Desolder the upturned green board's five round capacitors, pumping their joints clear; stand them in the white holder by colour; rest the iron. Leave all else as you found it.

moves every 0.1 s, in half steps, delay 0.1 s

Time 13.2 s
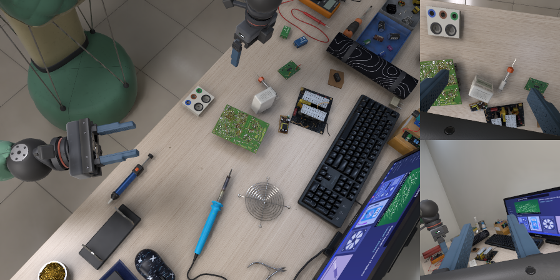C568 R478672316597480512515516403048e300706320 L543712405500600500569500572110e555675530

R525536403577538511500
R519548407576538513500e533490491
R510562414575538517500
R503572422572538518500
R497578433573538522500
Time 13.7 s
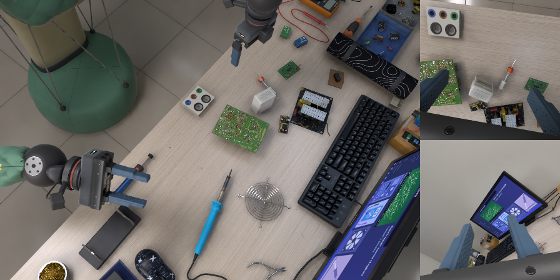C568 R483684292596498472482573434048e305703318 L543712405500600500569500572110e555674530

R491582448571536526500
R483584466572536531500
R473584486570534534500
R466584507571530539500
R461580524568526542500
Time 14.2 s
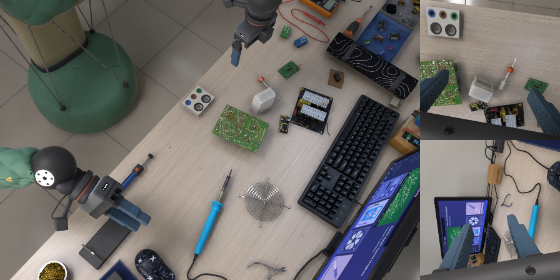C568 R479706282578545457450586498048e310696316 L543712405500600500569500572110e555675530

R454580545566524546500
R447578564568520548500
R441572579567514550500e537490492
R438568592567510550500
R434572606566506552500
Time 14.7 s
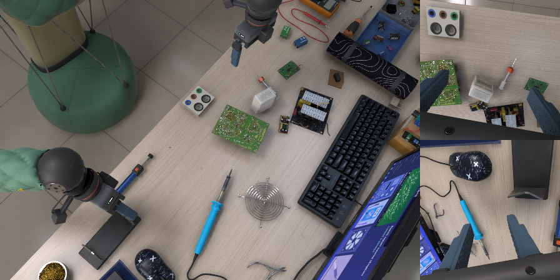C568 R465727295544589486426545550048e315692315 L543712405500600500569500572110e555675530

R435574602561502550500
R455568571543500535500
R479554535522500516500e522520497
R493532514
hold
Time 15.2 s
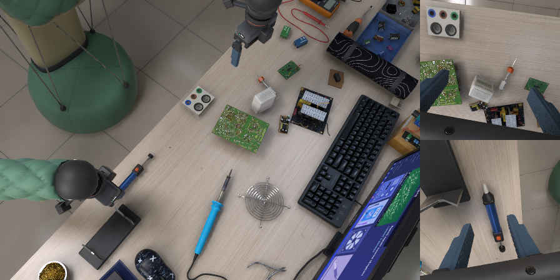C568 R454744313516596521420500560048e319696315 L543712405500600500569500572110e555675530

hold
hold
hold
hold
hold
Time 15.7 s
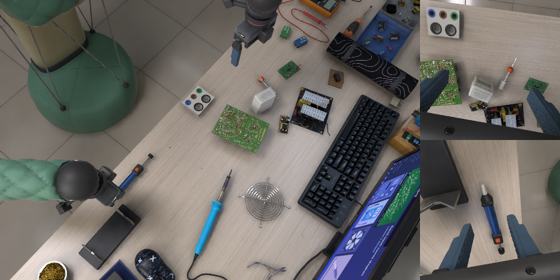C568 R454745313516596521420500560048e319696315 L543712405500600500569500572110e555675530

R499494502
R501494503
R501494504
hold
R499496502
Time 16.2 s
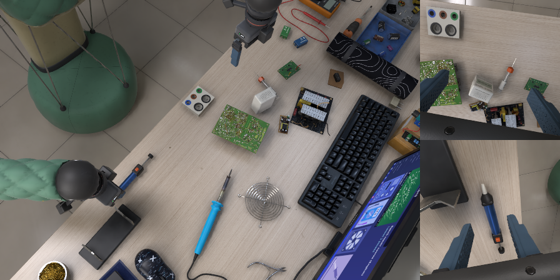C568 R454744313516596521420500560048e319696315 L543712405500600500569500572110e555675530

hold
R502508505
R505530508499498502500
R508552514
R510560514
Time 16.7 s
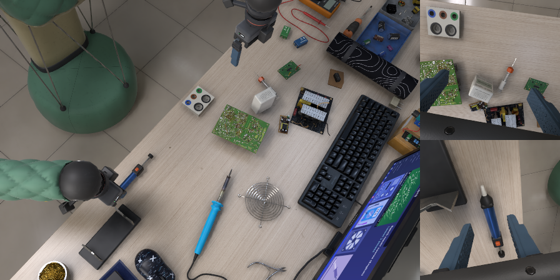C568 R455749314515597521419500559048e320697315 L543712405500600500569500572110e555675530

R506554513
R505536510
R502518505e513504498
Re513500498
R499496502500500500460
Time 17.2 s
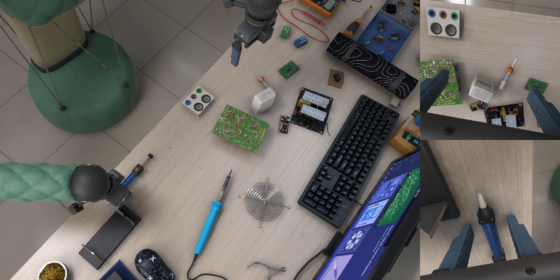C568 R456759316515597521419500559048e322702315 L543712405500600500569500572110e555675530

R501496504500500500460
R499498502500500500460
R499496502500500500460
R499496502500500500480
hold
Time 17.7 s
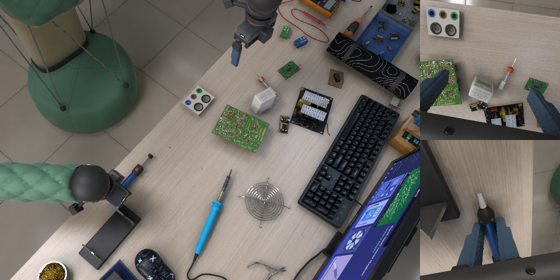C568 R456759316515597521419500559018e322701315 L543712405500600500569500572110e555675530

hold
hold
R499482502 L489496494504490501460
R499466502 L476496483511476504460
R499442502 L457496467519460507460
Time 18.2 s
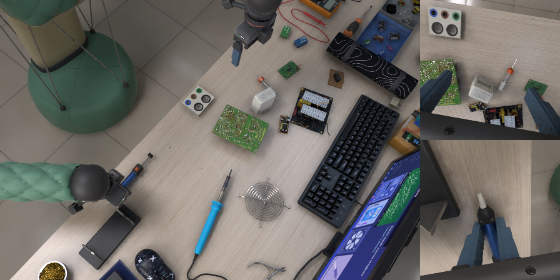C568 R456757316515597521419500559018e321701315 L542712404499600502566499575091e554674529

R501428504502502501500 L440496455524446509460e483484400
R500422511508510501500 L430494447528438510500e475456395
R499430519515520501500 L429492449529436513500e471458398
R500440530523530500500 L430492447529434513500e471476400
R501452537532540501500 L432494447529436513500
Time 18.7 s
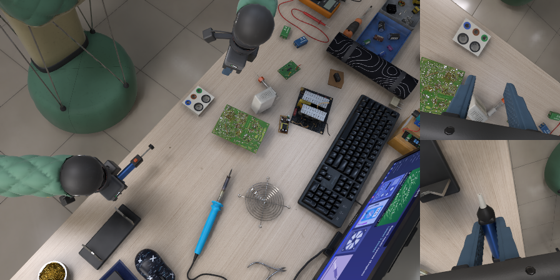C568 R456741318517595526426495567018e321696315 L526711391484596521522483596040e550666508

R502460541538546501500 L434494448531436514500
R501462543538548501500e484508503 L433494450533438514500
R502460546540550502500e480504503 L431492449535440515500
R503458544540550502500e477508504 L431490449534440517500
R504460542540550500500e475512506 L434490448535440519500
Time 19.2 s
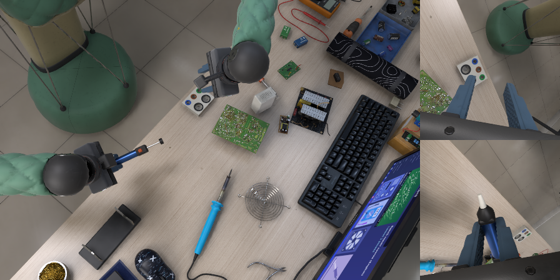C568 R457732328530584546459468585018e315696315 L509710377457584532474454585040e544666488

R504460542540550500500e470506506 L438490449537442520500
R504460542540552500500 L438492449539442523500
R503460537538550501500 L439490450538444525500e481536453
R503458537540550502500 L440486448538444525500e484528458
R503460537539550499500 L442488449538446525500e487536465
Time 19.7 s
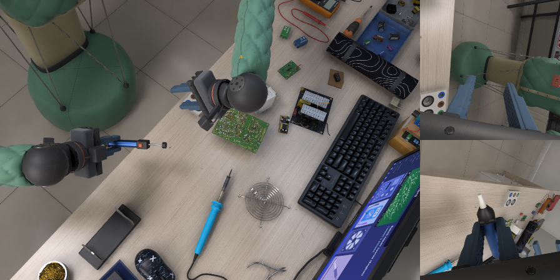C568 R458722338552567553498439579018e304697318 L493708363427562527452424544040e539671476

R503462537540550500500 L441490446540444525500e493552474
R504462536540550502500 L443490445540444525500
R504462536538548501500 L447488447538446525500
R503462533536548500500 L449490447536446524500
R501468526530538500500 L459490460527456519500
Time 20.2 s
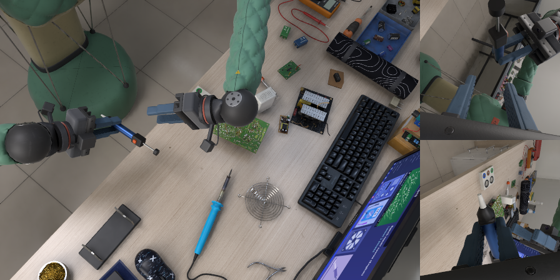C568 R458713347573550545528416547018e293695321 L479706348408538504462408492040e539678472

R500478517520526499500 L474494473519470513500
R500490511511512500500 L488496487
hold
R501496503500500500500
hold
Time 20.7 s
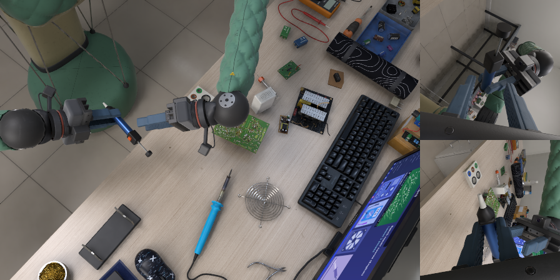C568 R459710349580545539534411531018e289693322 L474705342405531492472407475040e539680473

hold
hold
hold
hold
L500496506
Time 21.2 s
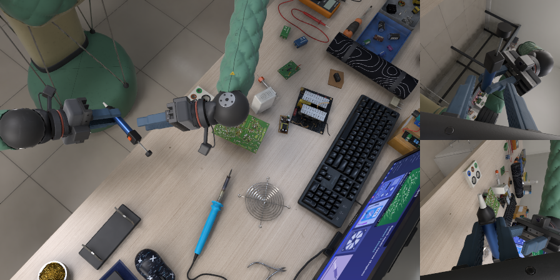C568 R459710349580545539534411531018e289693322 L474705342405531492472407475040e539680473

L500494506
hold
L499496504
hold
L497498503
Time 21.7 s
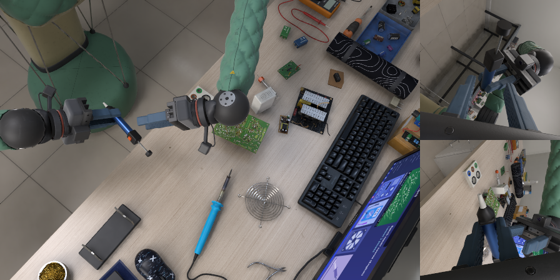C568 R459710349580545539534411531018e289693322 L474705343405531492472407475040e540680474

L480504501499498502500
L461512501e490514479
L448516498501498503500e487512476
L446514497
L458512499
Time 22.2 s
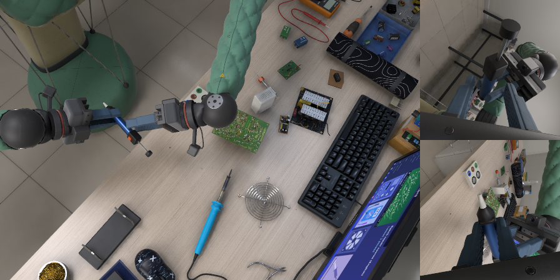C568 R459710349580545539534411531018e289694322 L466708342405529491474407475040e539681472

L472506500
L489500502
L495498502498500499460
L499498504
hold
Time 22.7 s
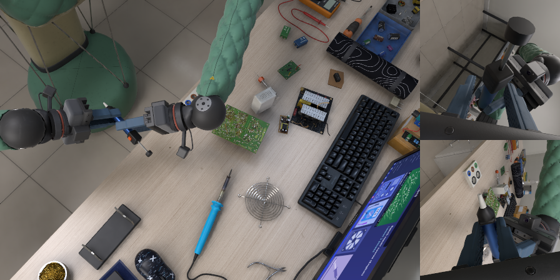C568 R459710349580545539534411531018e289694322 L461710341405530491474407475033e538682471

hold
hold
hold
R499496504500500500528
hold
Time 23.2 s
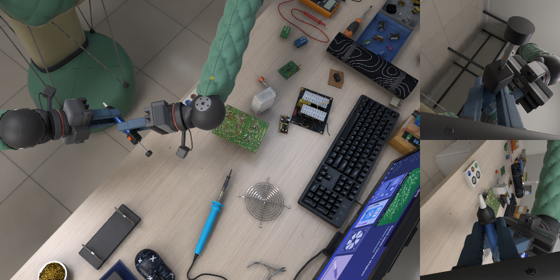C568 R459710349580545539534412531018e289694322 L461710341405530490473407475018e538682471

hold
hold
R494494500
R479486492
R466478483497498501500 L512496509497498497500
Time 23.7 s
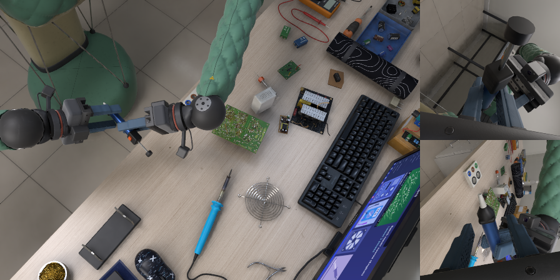C568 R458709349580545539534412531046e288694323 L461710341405530491473407475018e538682471

R463476474492490504500 L539498521490498488500
R483486470483476506500 L575502534480496480500
R523506472474462512500e575498470 L603504544472496471500
R553526477467452515500e618498458 L619508552467496467500
R566532477464448517500e639496457 L625506554464496464500
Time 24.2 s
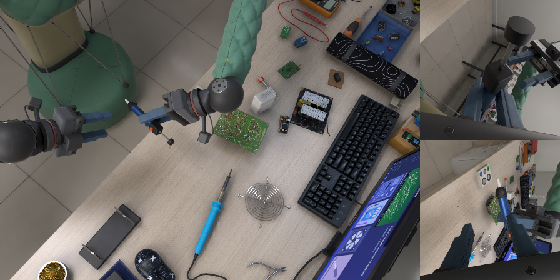C568 R456708342569555547531419549046e290693322 L477711348411542482459410488018e543678481

R563532474465448515500e641498464 L623506554464494464500
R559528473465448515500e638494472 L617500552466494464500
R557530472465448515500e640490479 L619500552466494464500
R560528471462450516500 L622502551466494464500
R562530470462450516500 L624502552466496464500e517500583
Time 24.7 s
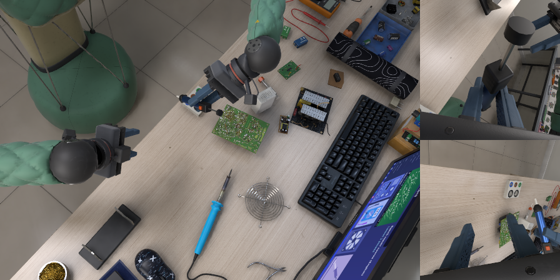C568 R471717334537577552509442581046e322690315 L508713361429560463433427511018e551672506

R563530468462448516500 L624502552466496464500
R561530467462450516500 L620500550466494464500
R562530465462448516500e639472515 L624498552464494464500
R562528463462448516500 L625498554466494464500
R563524461463448514500 L622498551466494464500e505530574
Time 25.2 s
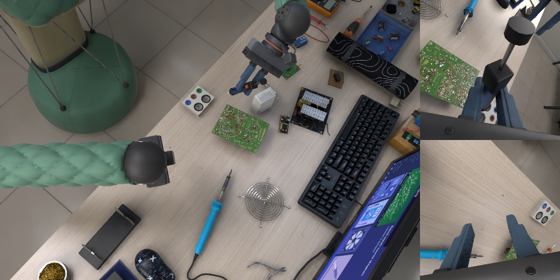C568 R487725325505594534473469591046e355685315 L540714375452564441413458525018e554674532

R563526461463450514500 L618498550468494465500e502532569
R564526459461448513500 L613496546467494467500e501536562
R564526459461448513500 L594496539472496473500e500538547
R566524458461448513500 L570496530480496478500
R565522458463450514500 L537494516490498488500
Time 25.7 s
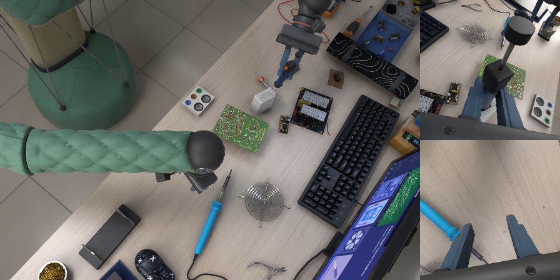C568 R504732315485599500436490576046e383678323 L569714387472557422404491528018e555680552

R565524456461448513500 L513494505
R565524456463448514500 L500496500498500499500
R564528459464452512500e587504547
R549532471471464509500e569510538
R525536484483480505500
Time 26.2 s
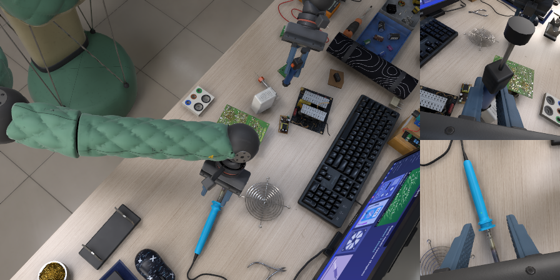C568 R522740305481591463410499544046e404675333 L573714388475555420404496528018e554682555

R505532493494492500500
R497520497
hold
hold
hold
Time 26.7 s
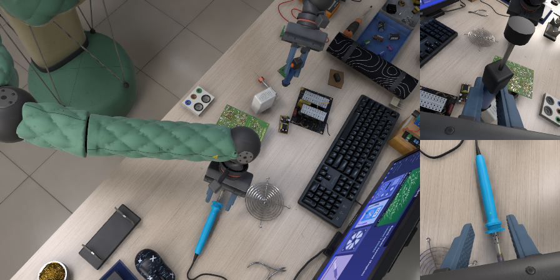C568 R524745304482589458408500538046e407677334 L572714388475555420404496528018e554682555

hold
hold
R494498500 L494494498
L494494498
hold
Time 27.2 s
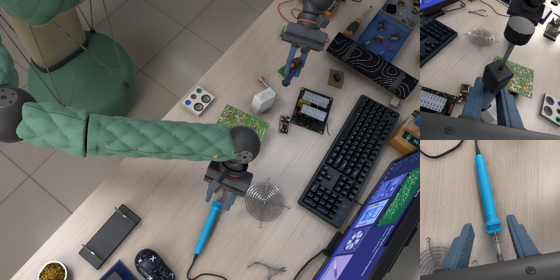C568 R523745304482589458408500538046e407677334 L572714388475555420404496528018e554682555

R496496499 L496496499
hold
hold
R496510494
R491530484
